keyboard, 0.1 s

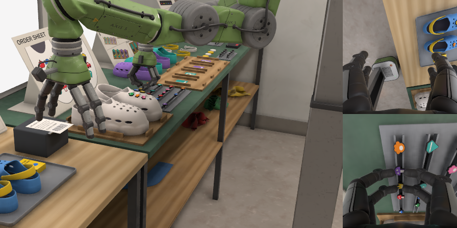R -90 616 1888, -5 99 -13, 94 0 -33, 15, tips 19 -16 130, 18 15 131, -18 12 129, -18 -12 130. L -200 399 970, 0 100 0, -83 0 56, 126, tips 18 74 147, 18 -74 147, -18 -74 147, -18 74 147. Base. Camera 626, 2 36 93, 100 -4 0

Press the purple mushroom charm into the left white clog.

R> r2 x14 thumb 0 1 0 middle 0 -1 0 ring 0 1 0
